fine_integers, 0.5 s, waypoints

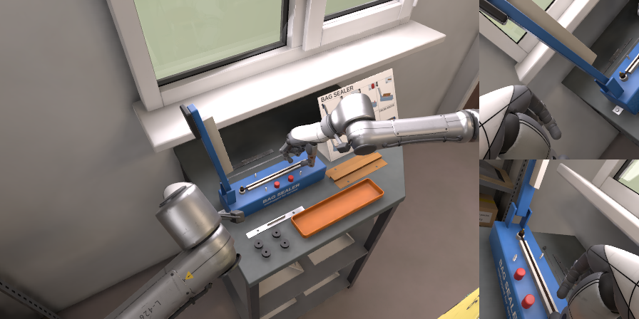R 606 -190 822, 2 9 -100, 79 61 7, 9, tips 17 33 122, 18 69 124, 7 47 80, -11 43 71. L 546 171 910, 10 13 -99, -96 27 -6, 12, tips 16 -30 122, 18 -69 124, 7 -47 81, -11 -43 72. Base. Camera 152 238 1506, 60 -32 -73, -52 -85 -5
60554,-19036,82186,-13782,-27997,-1354,907,1670,3261,12246,1822,6916,12412,668,4659,7996,-1075,4346,7135,54599,17120,90969,-18077,23694,613,1178,1624,-2975,12238,1813,-6890,12388,656,-4656,8056,-1077,-4346,7155,0,0,0

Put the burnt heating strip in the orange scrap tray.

61656,-25734,82268,-17277,-26582,-1039,902,1690,3233,12257,1817,6904,12412,619,4687,7975,-1075,4345,7081,53568,-878,83455,-14415,23687,1943,905,1661,-3274,12232,1824,-6887,12374,660,-4750,8023,-1078,-4349,7131,-8,5,0
